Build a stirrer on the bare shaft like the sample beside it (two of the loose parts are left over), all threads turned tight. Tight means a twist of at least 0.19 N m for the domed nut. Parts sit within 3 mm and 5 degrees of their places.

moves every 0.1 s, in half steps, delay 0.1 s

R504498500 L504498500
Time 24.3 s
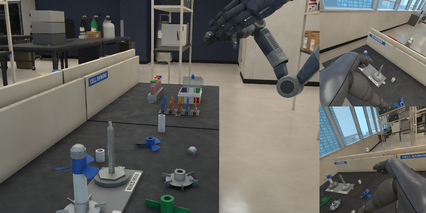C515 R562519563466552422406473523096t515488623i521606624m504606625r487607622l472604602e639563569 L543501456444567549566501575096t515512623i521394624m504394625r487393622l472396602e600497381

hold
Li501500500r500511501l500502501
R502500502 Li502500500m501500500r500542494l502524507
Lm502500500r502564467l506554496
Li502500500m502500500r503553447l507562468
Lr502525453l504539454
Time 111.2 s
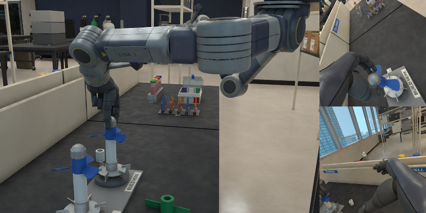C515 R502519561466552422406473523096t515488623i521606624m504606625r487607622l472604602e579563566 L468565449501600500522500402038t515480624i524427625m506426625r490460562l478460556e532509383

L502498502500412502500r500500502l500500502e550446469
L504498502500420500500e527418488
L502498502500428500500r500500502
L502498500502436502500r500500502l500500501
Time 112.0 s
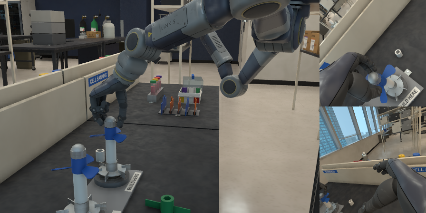C515 R502519561466552422406473523096t515488623i521606624m504606625r487607622l472604602e579563566 L468565450501600500593499463039t515480624i524427625m506426625r490460566l478460559e538488381

L500496500500428502500e468568506
L500498498500416502500
L500498500500406500500e427518548
L500498502498400498500
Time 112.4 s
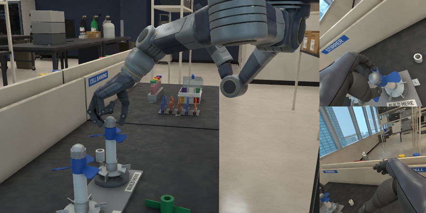C515 R502519561466552422407473523096t515488623i521606624m504606625r487607622l472604602e579563566 L468565450500600501597500524039t515480624i524427625m506426625r490460566l479461560e528498385

L502498502498400498500e416502577
L502500502498400500500e425500581
L502498500498400498500e435498582
L506500500500400498500e445464587
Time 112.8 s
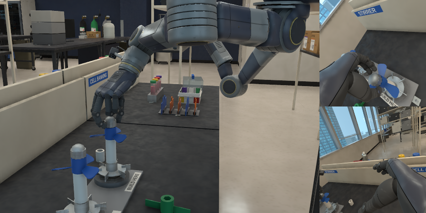C515 R502519561466552422407473523096t515488623i521606624m504606625r487607622l472604602e579563566 L467565450500600501553499585039t515480624i524427625m506426625r490460566l479461560e512499402

L504498500500400498500e457440587
L502496500498400498500e467442586
L502496502500406500500e478450575
L502496502500442500500e489472547
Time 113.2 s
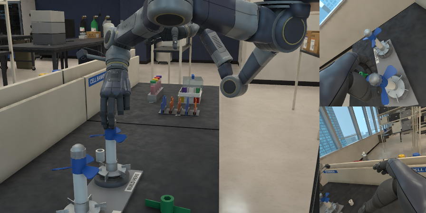C515 R502519561466552422407473523096t515488623i521606624m504606625r487607622l472604602e579563566 L468565450500600500481500598039t515480624i524427625m506426625r490460566l479461560e505486419

hold
L504498498500498500500
hold
hold
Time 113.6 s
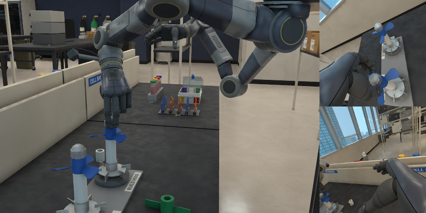C515 R502519561466552422407473523096t515488623i521606624m504606625r487607622l472604602e579563566 L468565450500600500473500596039t515480624i524427625m506426625r490460566l479461560e505485421

L502500502500504500500t500496500i500503500m500504500
Lt500495500i500504500m500505500
L502498500500504500500i500504500
L502498500500506500500t500496500i500504500m500505500e498510498
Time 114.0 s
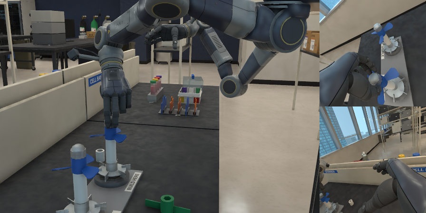C515 R502519561466552422406473523096t515488623i521606624m504606625r487607622l472604602e579563566 L468565450500600500475500597031t515476624i524430625m506431625r490460566l479461560e505485421

L502498500500506500500t500496500i500504500m500505500
L504498500500504500500i500504500
L502498500500506500500t500499500i499500500m500500499
L502500500500510500500t500496499i499500500m500501499r500500498l500500498
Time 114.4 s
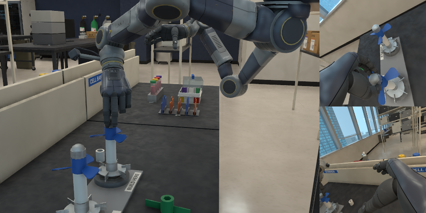C515 R502519561466552422407473523096t515488623i521606624m504606625r487607622l472604602e579563566 L468565450500600500480500598026t516475625i524433625m506434625r490460566l479461560e505486420

L504498500500514500500r500500497
L504498500500522500500t500494499i500503500m500503500l500500497e501512488
L502500500500554500500t499495499r500500497e510522463
L502500498500590500500t499496499r500500497l500499498e522524439
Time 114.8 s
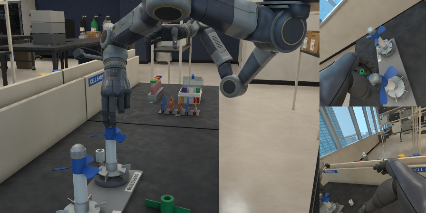C515 R502519561466552422406473523096t515488623i521606624m504606625r487607622l472604602e579563566 L468565450501600500504500600025t516473624i524433626m506433625r491460563l479461557e507488415

L502498498500604502500l500499498e534522426
L504498500502606502500r499499498e545522419
L504498500500608500500t498494499
L504498500500608500500i500501499m500503499l500500499
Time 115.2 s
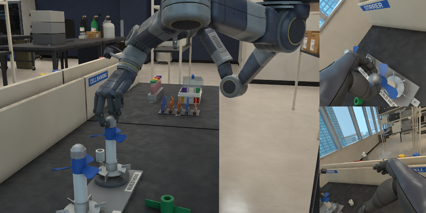C515 R502519561466552422406473523096t515488623i521606624m504606625r487607622l472604602e579563566 L468565450501600500575499566025t516474624i524434626m506434626r490459561l478460555e516491398

L504500500500608502500r500499499
L504500498500606502500e582494431
L504498498502592500500
L502500498502580500500e552486469
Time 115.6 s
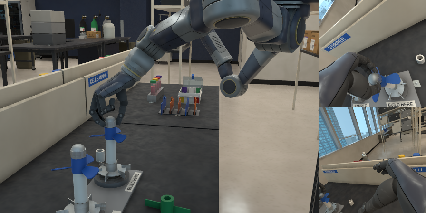C515 R502519561466552422407473523096t515488623i521606624m504606625r487607622l472604602e579563566 L468565450501600500600499495025t516473624i524433625m506433626r490459560l478460554e533489384

L502500500502572500500
L502498500500566500500
L502500498500560500500
L502500498502558502500t498498499e511530487
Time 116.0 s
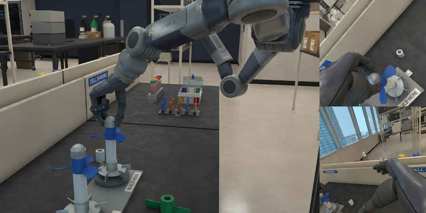C515 R502519561466552422406473523096t515488623i521606624m504606625r487607622l472604602e579563566 L468565450501600499585499447024t516473624i524433625m506433626r490459560l478460554e539489380

L500498498502560502500t498497499
L500498500500566500500
L502500500500574500500t498495499e480578503
L502500500500582502500
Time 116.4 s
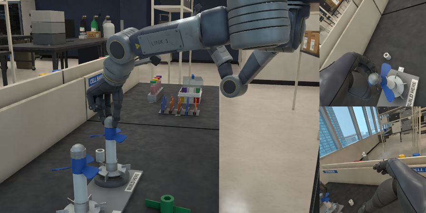C515 R502519561466552422407473523096t515488623i521606624m504606625r487607622l472604602e579563566 L468565450501600500549500413025t516474624i524433625m506434626r490459560l478460554e538503379

L502500500500596502500r500500499e444548535
L502500500498606500500
L502500502498608500500e414510567
L502498502500608500500
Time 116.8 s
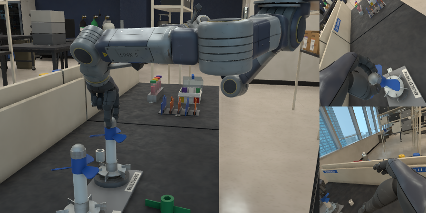C515 R502519561466552422407473523096t515488623i521606624m504606625r487607622l472604602e579563565 L468565450500600500475500403025t515473624i524433625m506433626r490459559l478460554e524510389

L502498502500608500500e419488585
L504498502498588500500
L504496502498546502500
Lt500496499
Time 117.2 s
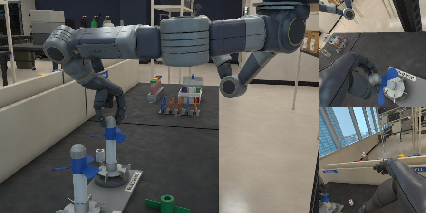C515 R502519561466552422406473523096t515488623i521606624m504606625r487607622l472604602e579563566 L467565450500600501424501435025t514474624i524433625m506435625r490459559l478460554e512509402

Lm500501499
Lt500495499
Lt500497500i500501500m500501500
L502498500498496500500t500499500i500501500m500501500
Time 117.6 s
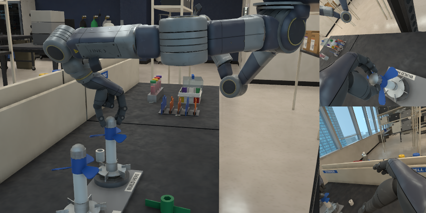C515 R502519561466552422407473523096t515488623i521606624m504606625r487607622l472604602e579563566 L468565450500600501424501435025t514474624i524433625m506434625r490459559l478460554e512509402

L502498500498492500500t500501500i500499500m500499500
L504498500500488500500t500503500i500497500m500497500
L504500500500472500500t501504500i500496500m500496500
L502500500500448500500t501505500i500495500m500493500r500500501l500500501e532504462
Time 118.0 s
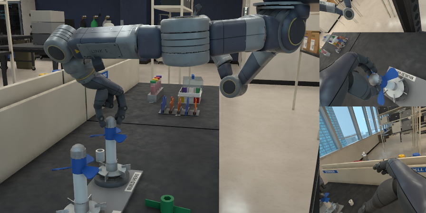C515 R502519561466552422406473523096t515488623i521606624m504606625r487607622l472604602e579563566 L468565450500600500433500426030t514477624i524431625m506432625r490459559l478460554e514509399

L502498500500432500500r500501504l500500502
L502496500500428500500r500501505l500500503
L502498502500440502500i500499500r500501505e544504459
L504498502500470502500i500499500r500500502
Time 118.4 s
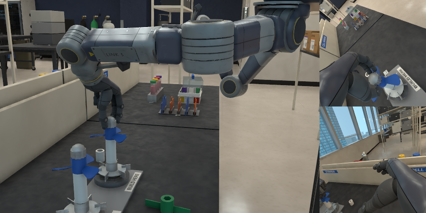C515 R502519561466552422406473523096t515488623i521606624m504606625r487607622l472604602e579563566 L468565450500600500476500403038t515480624i524427625m506426625r490460564l478460557e525510389

Lm501500500r500500502l500500502
L502498502502500500500
Ll501500501
L502498500500500500500t500492500i500507500m500507500l501501501
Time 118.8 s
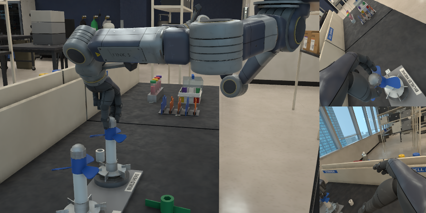C515 R502519561466552422406473523096t515488623i521606624m504606625r487607622l472604602e579563566 L468565450500600501480501402039t515480624i524426625m507426625r490460566l478460559e525510388

Lt501495500i500504500m500504500
L502498502t501487497i499505499m499506498r500500499l500501500
Lt500496500i500504500m500505500r500500501l500500501
L502498502500502500500t500502500
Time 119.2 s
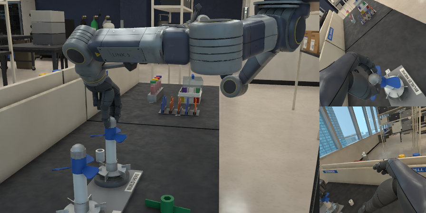C515 R502519561466552422406473523096t515488623i521606624m504606625r487607622l472604602e579563566 L467565450500600500480500402026t515473624i524432625m506432625r490460566l478461559e525510388

L502498502500504500500t500496499i500501500m500501500r500499500
L502498500500504500500t502481494i499506498m500506497r500500497l501500498
L502498500500506500500t503469488i498512496m499511494
L504498502500514500500t503469488i498514495m499513494r500500497l501500497
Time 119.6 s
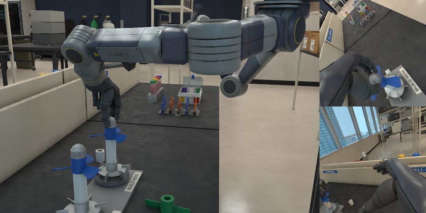C515 R502519561466552422406473523096t515488623i521606624m504606625r487607622l472604602e579563566 L467565450500600501476501403023t516471623i524433625m506433625r490460564l479461558e524510389

L504498504500524500500t503470488i498516495m499515494r500500497l501500497
L504496504500532500500r500500497e471492526
L504496504500536502500r500500497l500500498
L504498502500536502500t500470488r500500497l500500498
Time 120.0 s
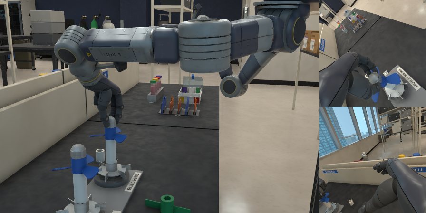C515 R502519561466552422406473523096t515488623i521606624m504606625r487607622l472604602e579563566 L467565450500600501456501410021t518471623i524434624m505435624r490460561l479461555e520510393

L504498502500536500500
L504496502498536500500t498470488i497514496m501513495r500499497l500499498
L504498502498536500500
L504498502500536500500e476490531
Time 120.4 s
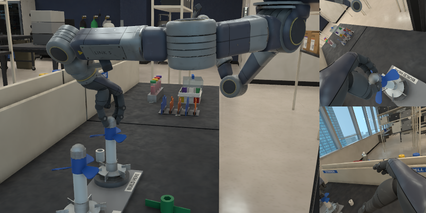C515 R502519561466552422407473523096t515488623i521606624m504606625r487607622l472604602e579563566 L467565450500600500433500425021t520470623i523434625m505435624r490459558l479460553e514510399

L504498502500536500500t495471488r499499498l500499498
L504498502500536500500
L504498502500536500500
L504498502500536500500t492471488r500498499l500499499
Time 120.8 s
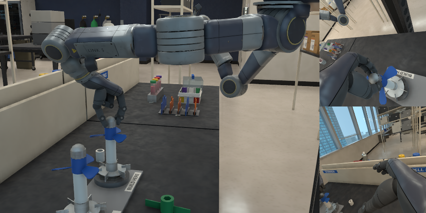C515 R502519561466552422406473523096t515488623i521606624m504606625r487607622l472604602e579563566 L467565450500600501416501445020t522470623i523434625m505435624r490458556l478459551e510508405

L504498502498536500500
L504498502498530500500t490471488
L504498502500516500500
L504498504500506502500t489471488
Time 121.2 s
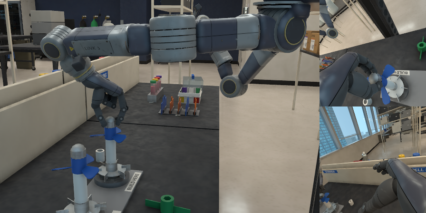C515 R502519561466552422406473523096t515488623i521606624m504606625r487607622l472604602e579563566 L467565450501600501407501462020t522470623i523434625m505435624r490457555l478458550e508508409

hold
Lt487471488i499514496
Lt494484495i500508498m501507497
Lt499498500i500501500m500501500
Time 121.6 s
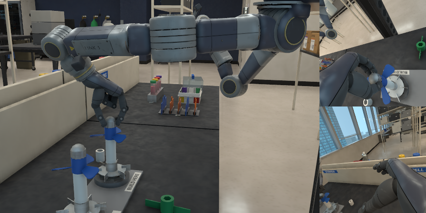C515 R502519561466552422406473523096t515488623i521606624m504606625r487607622l472604602e579563566 L467565450500600501407500463021t522471624i523434625m505435624r490457555l478458550e508508409

Lt500501500i500498500m500499500
L502498502t499502500i499497500m500497500
Lt499503500i499496500m500496500e496494506
Lt497508500i500493500m500492500r500501502l500501501
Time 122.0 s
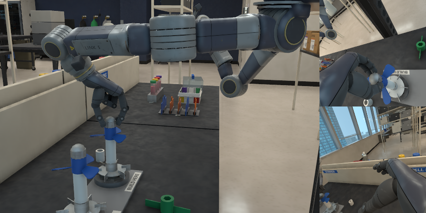C515 R502519561466552422406473523096t515488623i521606624m504606625r487607622l472604602e579563566 L467565450500600501407500464027t523474624i523431625m505433624r490457555l478458550e508507409

Lt494514500i501489500m500489501r500502504l500501503
Lt494511500i501492500m501490501r500503505l501502506
Lt495506500i501495500r500502506l500501504
Lr500501504
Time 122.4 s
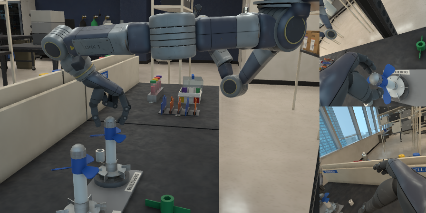C515 R502519561466552422407473523096t515488623i521606624m504606625r487607622l472604602e579563565 L467565450500600501407500464049t517486624i523422625m506422625r490460561l478460555e508507409

Ll500500502
Lr500500502
Lr500500502
Lr500500502l501500502
L504494500r500500502
L504488500
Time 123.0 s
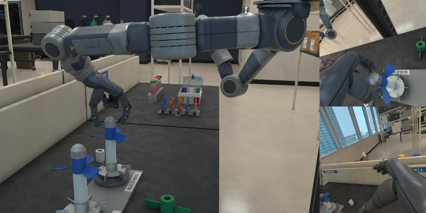C515 R502519561466552422406473523096t515488623i521606624m504606625r487607622l472604602e579563565 L467565450500600500407500464050t516486624i524421625m506421625r490460565l478460558e508507409

L504478500l500501501
L504466500
Re498500500 L506456498498496498500e498470502
L510448495496488496500e500454500
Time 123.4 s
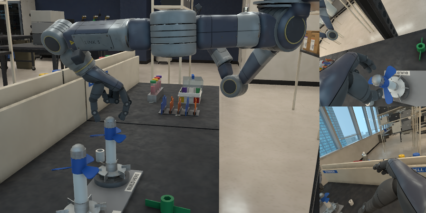C515 R502519561466552422406473523096t515488623i521606624m504606625r487607622l472604602e579563565 L468559450500600500407500463050t516486624i524421625m506421625r490460566l478461559e508503409

L514442491494480494500e508460492
L517442485491474490500e509468489
L523446479489470489500e517464483
L529454474489466489500
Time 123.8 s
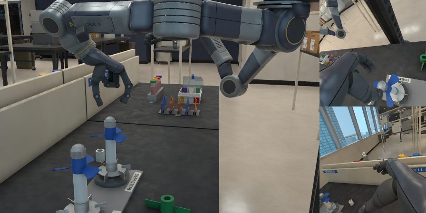C515 R502519561466552422407473523096t515488623i521606624m504606625r487607622l472604602e579563566 L471547447506600495415503448050t516486624i524421625m506421625r490460566l478461559e511494405

L532462470489466489500
L536472466489466489500
L538482464489466489500
L540488462487466489500e538486462
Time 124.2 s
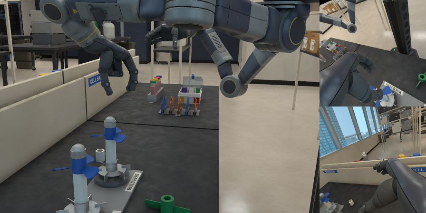C515 R502519561466552422406473523096t515488623i521606624m504606625r487607622l472604602e579563566 L478540439517598490431504427050t516486624i524421625m506421625r490460566l478461559e518491396

L542494461489468491500e542484461
L540500464491472490500e544490463
L536502466492476492500
L530504470492480494500
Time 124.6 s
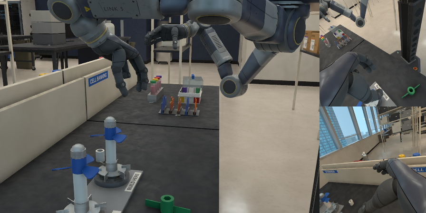C515 R502519561466552422407473523096t515488623i521606624m504606625r487607622l472604602e579563566 L487539431527595487451502413050t516486624i524421625m506421625r490460566l478461559e528488388

L527504476496486494500
L519504485498490496500
L512502493
L506500498
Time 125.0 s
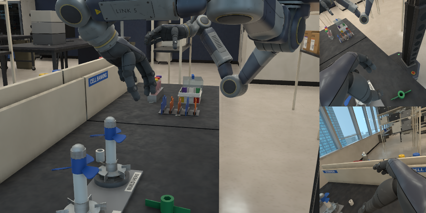C515 R502519561466552422406473523096t515488623i521606624m504606625r487607622l472604602e579563566 L491540426531594487460501409050t516486624i524421625m506421625r490460566l478461559e532488384

hold
hold
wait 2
L504496502
hold
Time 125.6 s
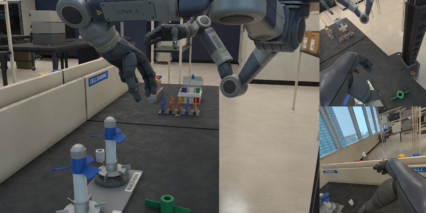C515 R502519561466552422406473523096t515488623i521606624m504606625r487607622l472604602e579563566 L491540426531594487460501409050t516486624i524421625m506421625r490460566l478461559e532488384

hold
hold
hold
hold
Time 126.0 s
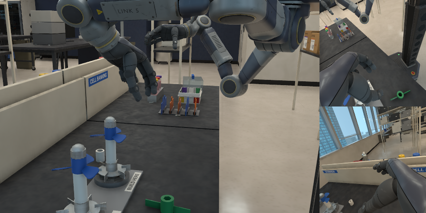C515 R502519561466552422406473523096t515488623i521606624m504606625r487607622l472604602e579563566 L492540426531594487460501409050t516486624i524421625m506421625r490460566l478461559e533488384

hold
hold
hold
hold
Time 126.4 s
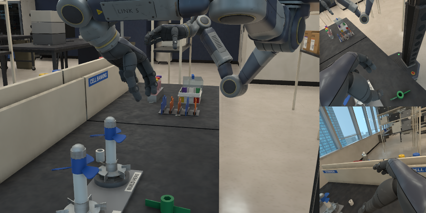C515 R502519561466552422406473523096t515488623i521606624m504606625r487607622l472604602e579563566 L492540426531594487460501409050t516486624i524421625m506421625r490460566l478461559e532488384

done
